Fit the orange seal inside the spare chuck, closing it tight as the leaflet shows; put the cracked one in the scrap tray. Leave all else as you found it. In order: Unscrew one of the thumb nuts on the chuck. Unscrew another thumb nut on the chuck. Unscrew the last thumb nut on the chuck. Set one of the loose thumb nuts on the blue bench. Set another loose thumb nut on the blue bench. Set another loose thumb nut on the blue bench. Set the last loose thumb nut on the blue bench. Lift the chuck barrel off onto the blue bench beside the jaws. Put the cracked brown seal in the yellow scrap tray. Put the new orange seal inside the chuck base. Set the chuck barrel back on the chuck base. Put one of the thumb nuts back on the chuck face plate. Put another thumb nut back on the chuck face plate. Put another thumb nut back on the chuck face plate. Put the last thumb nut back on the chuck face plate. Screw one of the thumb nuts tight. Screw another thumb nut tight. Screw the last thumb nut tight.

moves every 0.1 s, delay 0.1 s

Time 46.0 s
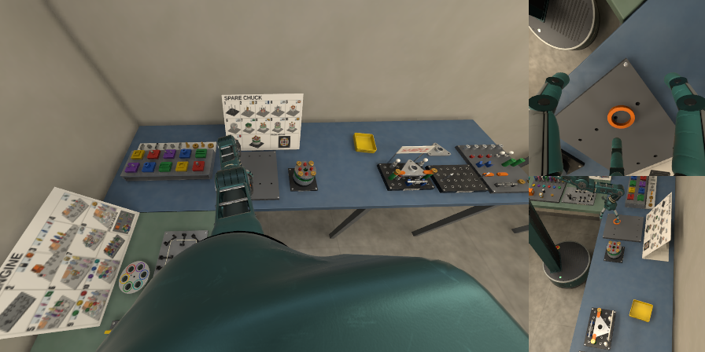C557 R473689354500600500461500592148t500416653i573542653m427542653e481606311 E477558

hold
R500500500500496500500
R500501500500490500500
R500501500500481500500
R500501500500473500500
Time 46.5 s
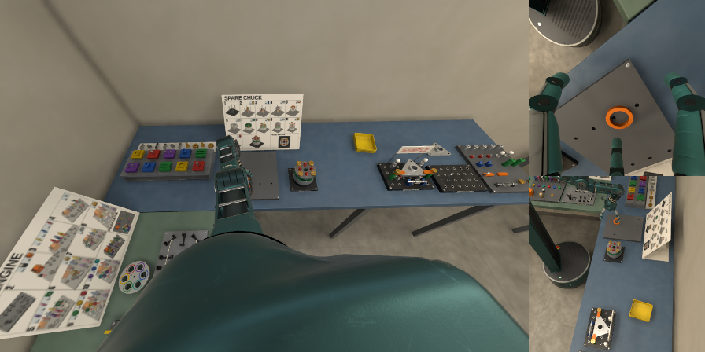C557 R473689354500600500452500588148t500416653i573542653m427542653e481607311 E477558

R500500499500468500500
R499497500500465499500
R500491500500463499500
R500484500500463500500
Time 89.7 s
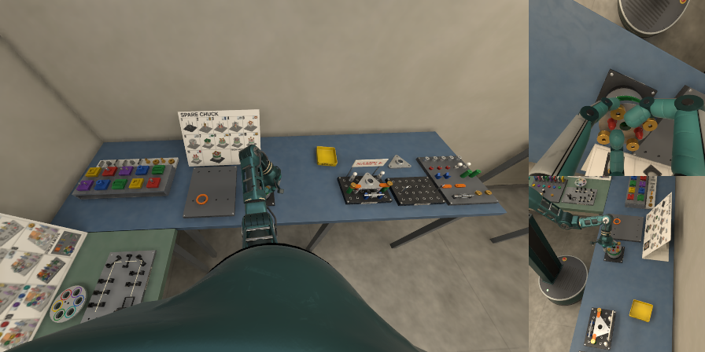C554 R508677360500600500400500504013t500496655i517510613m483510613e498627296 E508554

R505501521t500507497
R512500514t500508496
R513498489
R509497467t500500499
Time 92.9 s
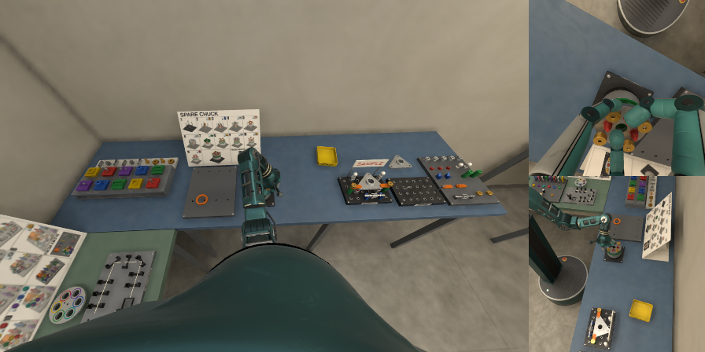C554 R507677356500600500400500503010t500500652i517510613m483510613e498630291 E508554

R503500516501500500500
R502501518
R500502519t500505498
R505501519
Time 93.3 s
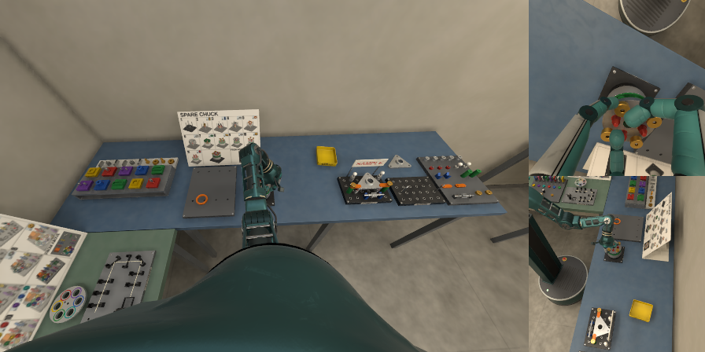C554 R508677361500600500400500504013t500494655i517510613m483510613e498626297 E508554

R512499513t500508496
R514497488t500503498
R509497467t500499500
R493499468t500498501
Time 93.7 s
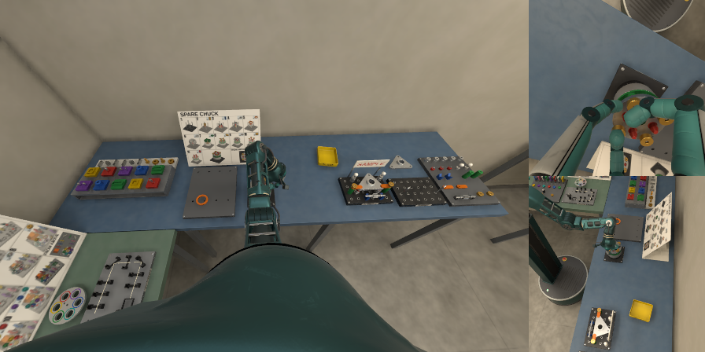C554 R513677360500600500400500504011t500502651i517510613m483510613e501625297 E508554

R478501483t500499501
R480502503
R491503515
R500502516
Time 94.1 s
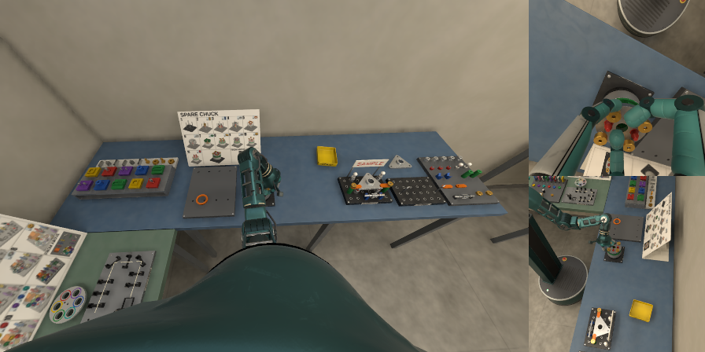C554 R507677356500600500400500504010t500500653i517510613m483510613e499630291 E508554

R504500516
R503500519
R501501520t500504498
R505501520t500507497
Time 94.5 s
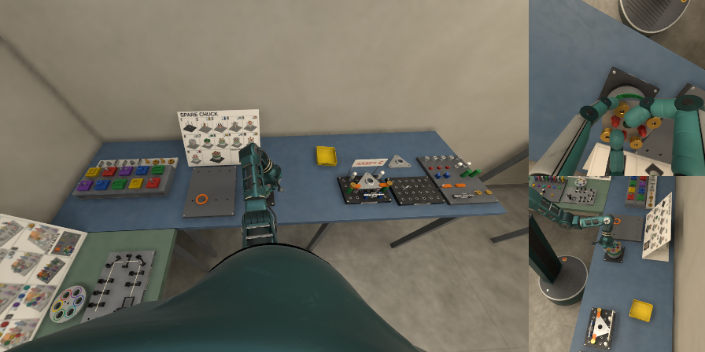C554 R508677361500600500400500504013t500495655i517510613m483510613e497626297 E508554

R512499514t500508496
R514497489t500503498
R510497466t500499500
R493499468
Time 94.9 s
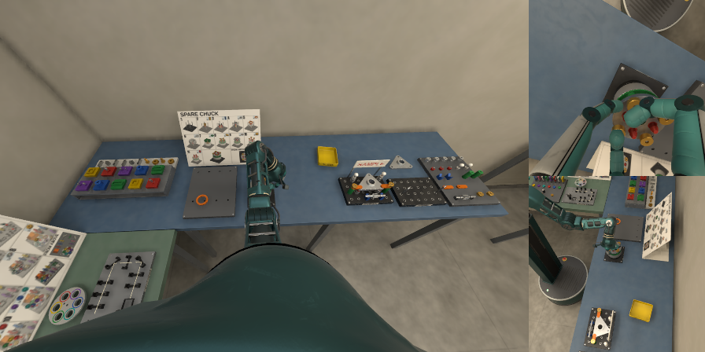C554 R513677360500600500400500504011t500502652i517510613m483510613e501625297 E508554

R478501484
R480502503
R490503515
R500502516
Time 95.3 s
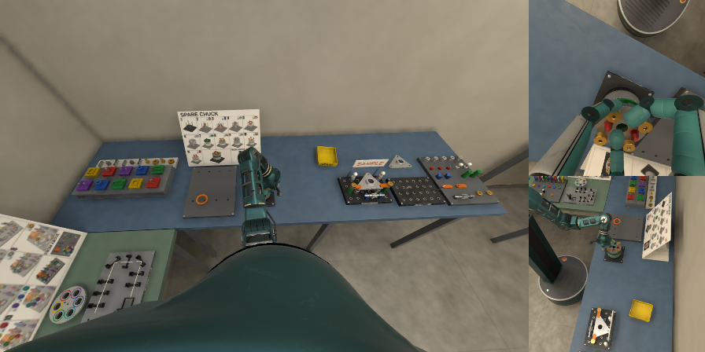C554 R507677356500600500400500504010t500500652i517510613m483510613e499630291 E508554

R505499516
R504499519
R500501520t500504498
R505501520t500506497
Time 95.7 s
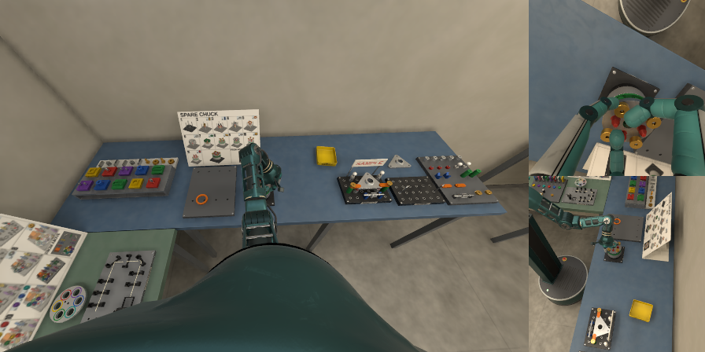C554 R508677361500600500400500504013t500495655i517510613m483510613e497626297 E508554

R512499514t500507497
R514497489
R509497467t500501500
R493499468t500499501
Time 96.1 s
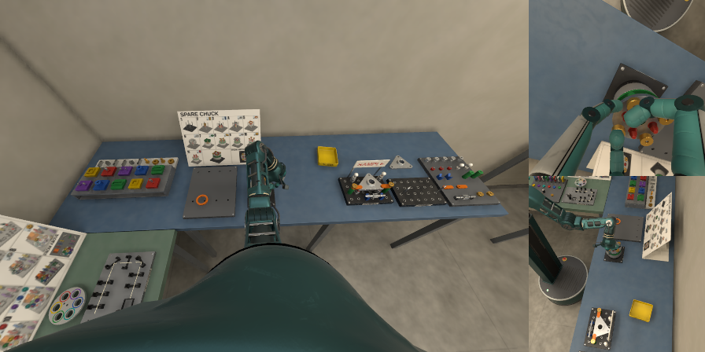C554 R513677360500600499400500504011t500502652i517510613m483510613e501625297 E508554

R479501484
R480502503t500499500
R490503515
R500502516
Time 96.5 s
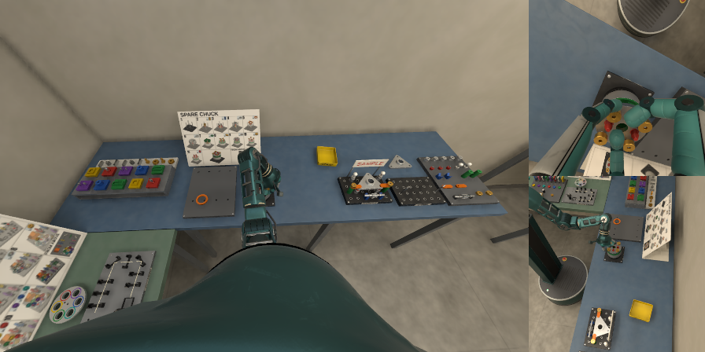C554 R507677356500600500400500504010t500500653i517510613m483510613e499630291 E508554

R505499516
R504499519
R501501521t500504498
R505502521t500506497
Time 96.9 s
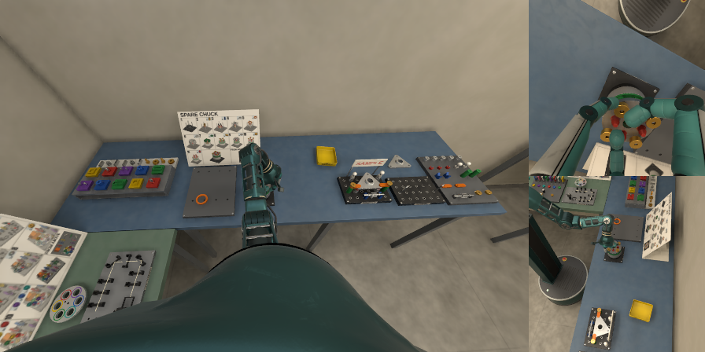C554 R508677361500600500400500504013t500495655i517510613m483510613e497626297 E508554

R512499514t500507497
R514497488t500503499
R509497466t500500501
R493499468t500499500
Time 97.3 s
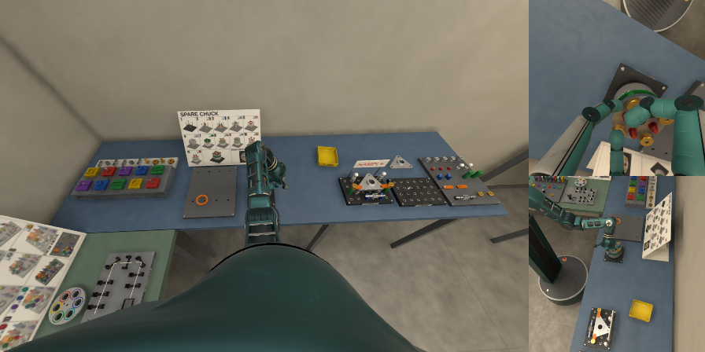C554 R513677360500600499400500504011t500501652i517510613m483510613e501625297 E508554

R479500482t500499500
R481501495
hold
R499501501
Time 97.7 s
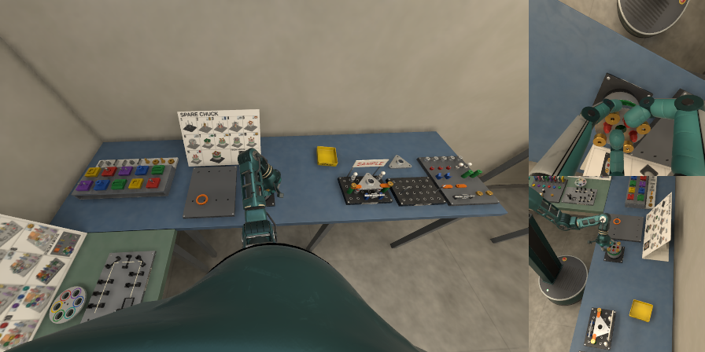C554 R507677354500600500400500503010t500500652i517510613m483510613e499630290 E508554

hold
hold
hold
R498501509
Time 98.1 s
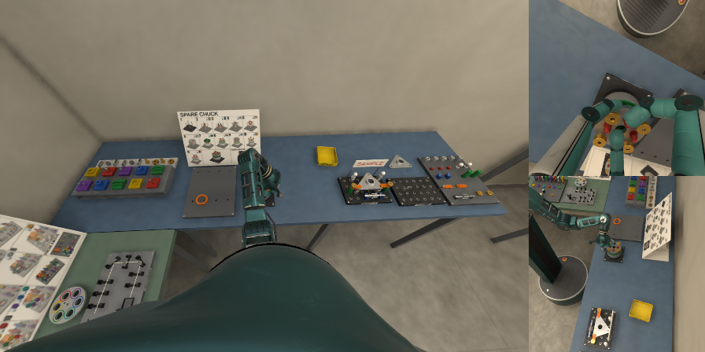C554 R507677354500600500400500504010t500500652i517510613m483510613e498630290 E508554

R497502517
R501501516
R504499516
R502500519
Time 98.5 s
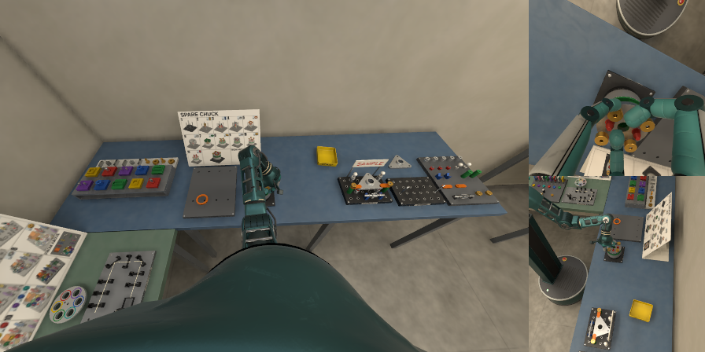C554 R508677358500600499400500504012t500497654i517510613m483510613e498628295 E508554

R500502519
R505501519t500507497
R512499513t500508496
R514497489t500503498
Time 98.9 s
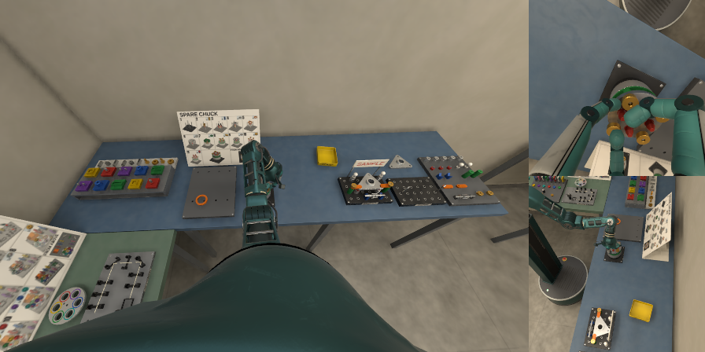C555 R510677364500600499400500504010t500500653i517510613m483510613e499624298 E508554

R510497466t500499500
R493499468
R478501484t500499501
R480502503
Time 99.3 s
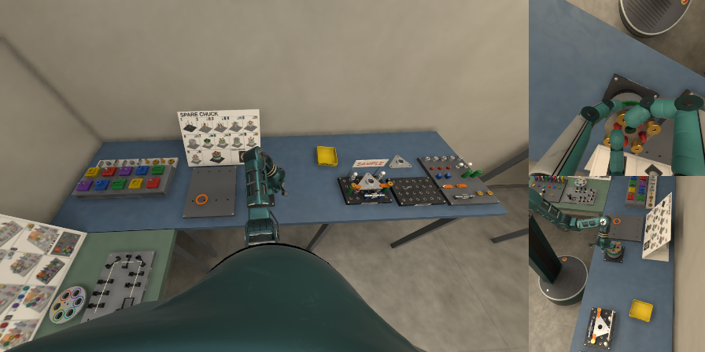C554 R510676355500600501400500504010t500500652i517510613m483510613e500630292 E508554

R490503515
R500502516
R505499516
R503500519
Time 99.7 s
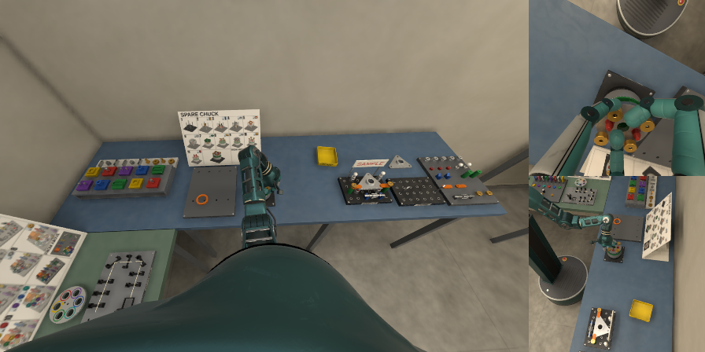C554 R508677358500600499400501504011t500497654i517510613m483510613e498628295 E508554

R500501520t500505498
R505501520t500507496
R512499513t500508496
R514497488t500503498
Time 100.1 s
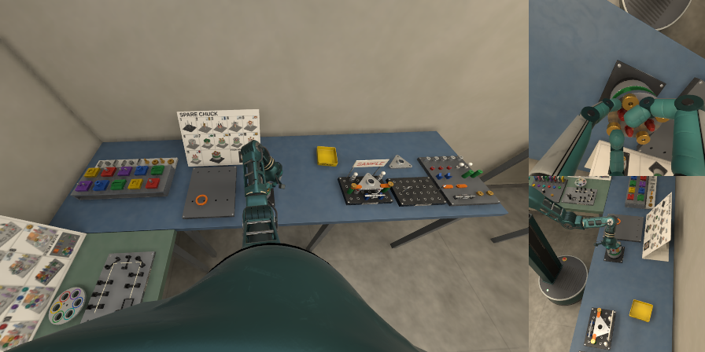C555 R510677364500600499400500504010t500500652i517510613m483510613e499624298 E508554

R509497466t500499500
R493499468t500498501
R478501485
R480502504
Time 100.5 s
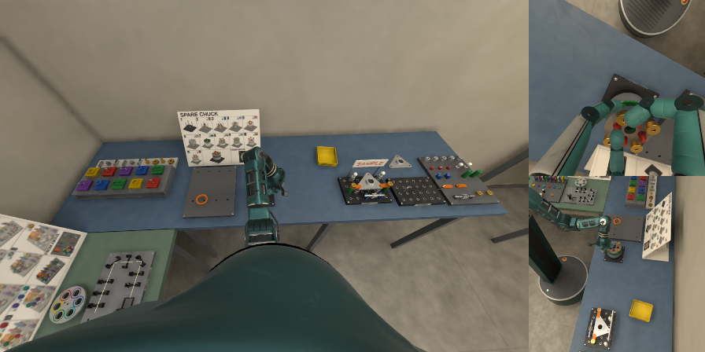C554 R510676355500600501400500504010t500501652i517510613m483510613e499630292 E508554

R491503515
R500502516
R505499516
R503500519
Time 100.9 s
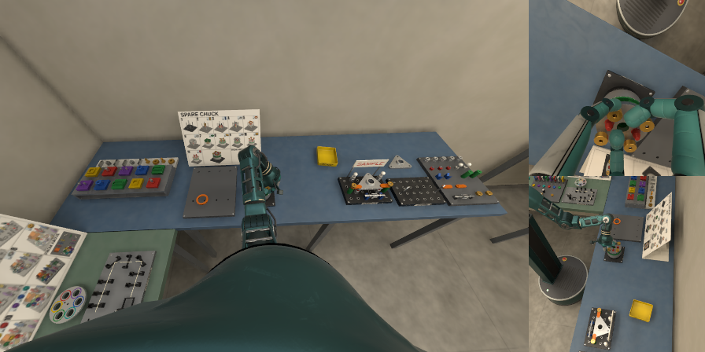C554 R508677358500600498400500504011t500498653i517510613m483510613e498628295 E508554

R500501520t500504498
R505501520t500506497
R512499514t500507497
R514497489
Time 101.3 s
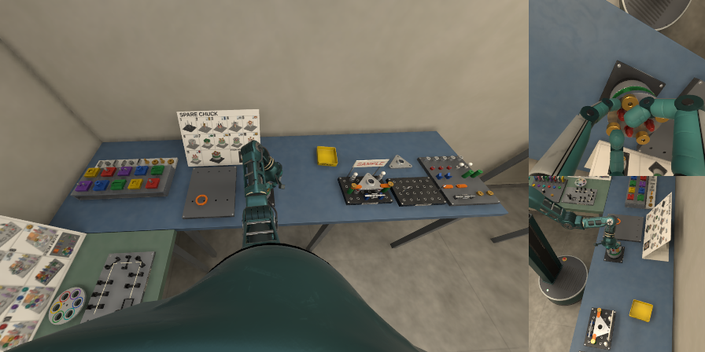C555 R510677363500600499400500504010t500499653i517510613m483510613e499624297 E508554

R510497466t500501500
R494499468t500499500
R478501484
R479502503
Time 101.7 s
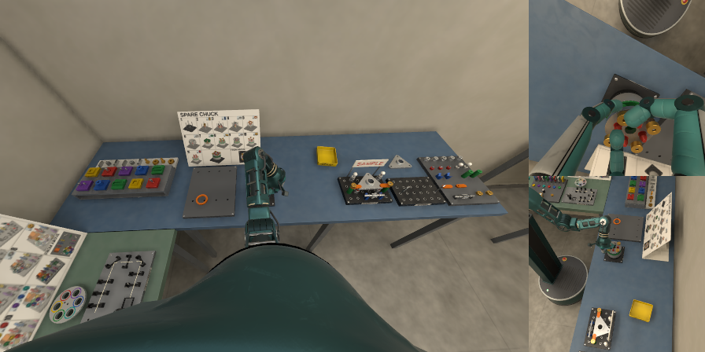C554 R510676355500600501400500504010t500501652i517510613m483510613e500630292 E508554

R490503515
R500501517
R505499516
R504500519t500501500
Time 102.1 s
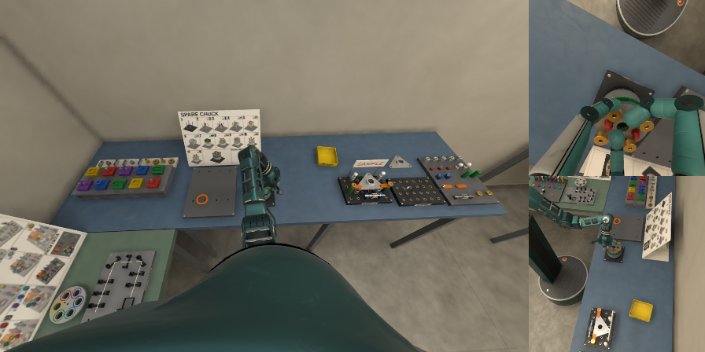C554 R508677358500600498400500504011t500498653i517510613m483510613e498628295 E508554

R501501521
R505501521t500506498
R511499514t500507497
R514497489
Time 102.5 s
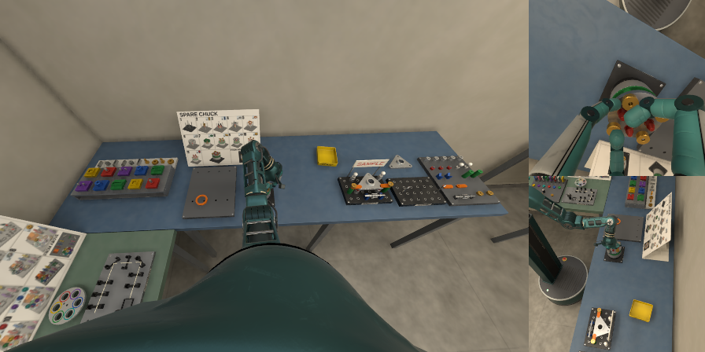C555 R510677363500600499400500504010t500500653i517510613m483510613e499624297 E508554

R510497466t500500499
R494499467t500499500
R478501482
R480502495
